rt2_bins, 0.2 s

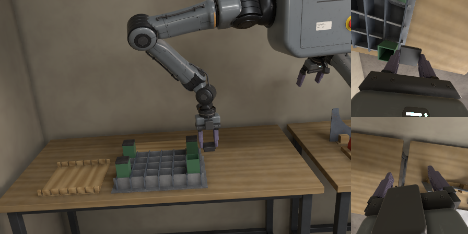R 408 -209 290, 43 4 -90, 15 -99 2, 94. L 159 355 156, 0 0 -100, -9 -100 0, 50. Base. Camera -1074 648 742, 93 -13 -34, -16 -98 -8

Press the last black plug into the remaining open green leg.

0 128 128 128 128 128 128 0 121 159 136 129 128 118 148 128 128 128
